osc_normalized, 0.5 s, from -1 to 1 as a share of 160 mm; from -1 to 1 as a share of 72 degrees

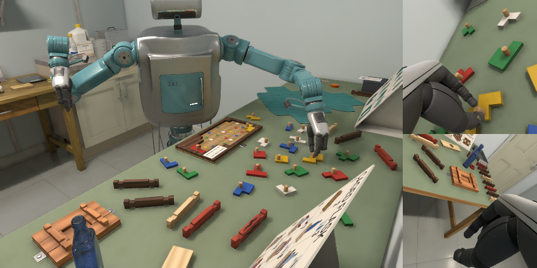R 381 -441 975, 0 0 -100, 100 0 0, 12, tips 15 28 125, 15 65 126, 7 43 74. L 636 395 816, 0 0 -100, -100 3 0, 4, tips 15 -33 124, 16 -60 126, 6 -44 74. Base. Camera 1410 -153 1310, -89 17 -43, 20 98 -3

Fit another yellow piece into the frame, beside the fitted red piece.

[0.000, 0.000, 0.000, 0.000, 0.000, 0.000, 0.75, 0.000, 0.000, 0.000, 0.000, 0.000, 0.000, 0.000, 0.000, 0.000, -0.001, -0.002, -0.035, 0.000, 0.000, 0.000, 0.99, 0.006, -0.039, -0.007, 0.005, 0.036, -0.001, 0.001, 0.000, -0.015, 0.000, 0.000, 0.000]
